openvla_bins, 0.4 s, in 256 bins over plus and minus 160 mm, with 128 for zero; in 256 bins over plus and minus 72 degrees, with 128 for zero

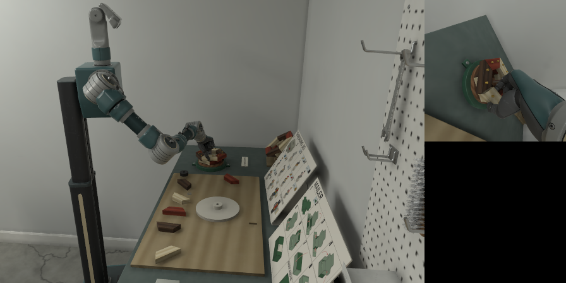R -18 79 1829, 38 88 28, 8 -33 94, 17, tips 16 25 124, 15 68 125, 7 45 62, -10 42 56, -22 42 51. Base. Camera 1648, 0 -94 -35

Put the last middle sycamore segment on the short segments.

128 133 130 128 128 128 5 128 128 128 128 128 128 128 128 128 128 128 128 128 128 128 128 128 128
